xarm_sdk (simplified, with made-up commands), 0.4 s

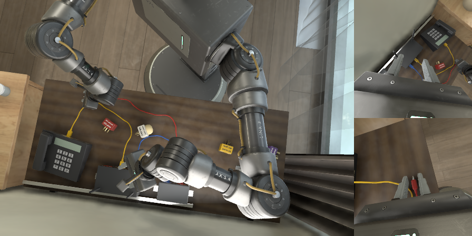R 500 -127 819, 34 -46 -82, -80 -59 0, 26. L 553 252 1070, 57 -24 -79, -40 -92 0, 50. Base. Camera 390 314 1919, -9 -9 -99, -71 70 0
right.set_servo_cartesian([499.6, -126.7, 818.7, 179.9, -34.9, -53.5])
right.set_gripper_position(199)
left.set_servo_cartesian([553.4, 251.8, 1069.9, -179.8, -38.1, -23.4])
left.set_gripper_position(389)
base.move(0.0, 0.0, 0.0)

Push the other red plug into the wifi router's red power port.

right.set_servo_cartesian([489.2, -112.3, 816.5, 180.0, -34.9, -53.5])
left.set_servo_cartesian([553.4, 251.8, 1069.8, -179.8, -38.1, -23.4])
